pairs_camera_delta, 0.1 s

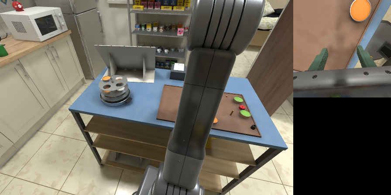R 274 38 730, 0 75 66, 21 65 -73, 66. Base. Camera 616, 0 -75 -66

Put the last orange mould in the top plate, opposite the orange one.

position x=+47 y=+27 z=-1 rotation rx=-0.1 ry=+0.3 rz=-0.3 | base forward=+0 left=+0 turn_left=+0.0
